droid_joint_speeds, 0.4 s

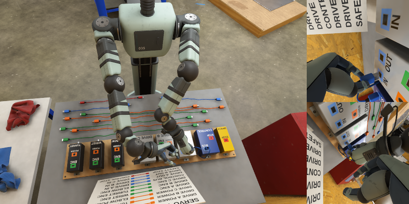R joints 81 -2 47 14 -32 -59 -158, 689 54 1040, 68 66 -31, -73 58 -36, 16, tips 13 19 105, 13 59 106, 5 37 62, -8 34 56. L joints 93 -10 38 54 70 23 -33, 629 169 934, 4 73 -68, -100 3 -3, 3, tips 13 -29 104, 13 -51 105, 6 -38 52, -8 -36 47. Torso joints 818. Base. Camera 795 -88 1778, -48 10 -87, 13 99 4

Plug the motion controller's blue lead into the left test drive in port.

[0.00, 0.00, 0.00, 0.00, 0.00, 0.00, 0.00, 0.80, 0.000, 0.000, 0.000, 0.000, 0.000, 0.000, 0.000, 0.000, 0.000, 0.000, 0.000, 0.000, -0.04, -0.01, -0.02, -0.04, -0.02, 0.01, -0.01, 1.00, 0.000, -0.002, 0.000, 0.000, 0.000, 0.000, 0.000, 0.000, 0.000, 0.000, 0.000, 0.000, 0.000, 0.000, 0.000, 0.000]
